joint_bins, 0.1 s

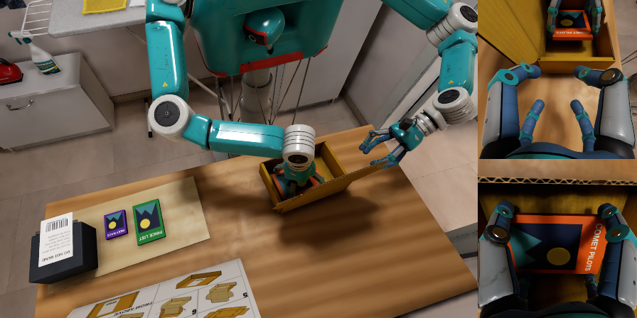R joints 65 26 -61 82 -107 82 -166, 481 -46 40, 0 22 -98, 66 73 16, 126, tips 0 -73 123, 70 0 123, 0 68 123, -66 0 123. L joints 53 54 -55 89 -67 55 -104, 503 150 101, 5 -76 -65, -68 -50 53, 59, tips 0 36 123, 36 0 123, 0 -36 123, -36 0 123. Torso joints 481. Base. Camera 723 -302 708, -47 14 -87, 30 95 -1

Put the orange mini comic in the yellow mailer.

127 127 127 126 127 126 127 228 128 128 127 128 128 128 128 128 128 128 128 127 128 128 128 128 128 128 128 120 128 128 128 128 128 128 128 128 128 128 128 128 128 128 128 128
